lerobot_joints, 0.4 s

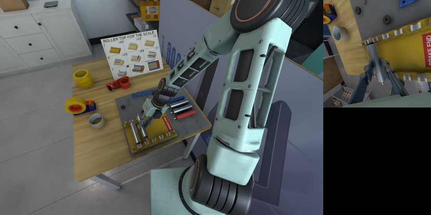R joints 23 39 41 131 9 18 -17, 353 210 100, -9 45 -89, 31 -84 -45, 29. Torso joints 327. Camera -6 131 734, 59 -3 -80, -6 -100 0
{"j1.pos": 22.7, "j2.pos": 39.5, "j3.pos": 40.9, "j4.pos": 130.6, "j5.pos": 9.0, "j6.pos": 17.5, "j7.pos": -16.6, "grip.pos": 21, "t1.pos": 327.1}

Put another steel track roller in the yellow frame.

{"j1.pos": 21.5, "j2.pos": 43.9, "j3.pos": 39.6, "j4.pos": 129.8, "j5.pos": 7.5, "j6.pos": 14.6, "j7.pos": -18.3, "grip.pos": 15, "t1.pos": 327.2}
